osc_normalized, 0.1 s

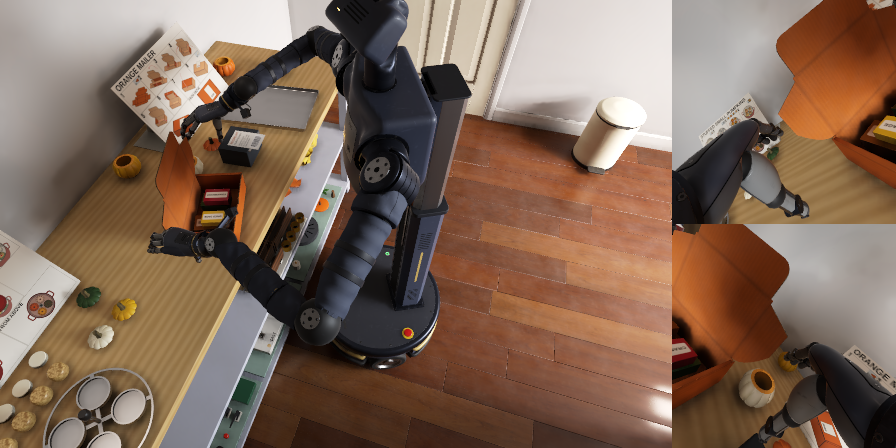R 565 -299 988, 41 10 -91, 88 21 42, 96, tips 15 -12 123, 22 104 125, 4 106 126, -13 107 121, -28 104 102. L 616 135 988, 37 -19 -91, -81 41 -42, 96, tips 15 12 123, 21 -106 124, 4 -107 125, -12 -107 122, -28 -104 102. Base. Camera 250 818 1951, -6 -59 -81, -99 14 -3

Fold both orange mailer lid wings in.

[0.000, 0.005, 0.000, 0.000, 0.000, 0.000, -1.00, 0.000, 0.000, 0.000, 0.000, 0.000, 0.000, 0.000, 0.000, 0.000, 0.000, 0.000, 0.000, 0.000, 0.000, 0.000, 0.002, -0.004, 0.001, 0.000, 0.000, 0.000, -1.00, 0.000, 0.000, 0.000, 0.000, 0.000, 0.000, 0.000, 0.000, 0.000, 0.000, 0.000, 0.000, 0.000, 0.000, 0.000, 0.000, 0.000, 0.000]
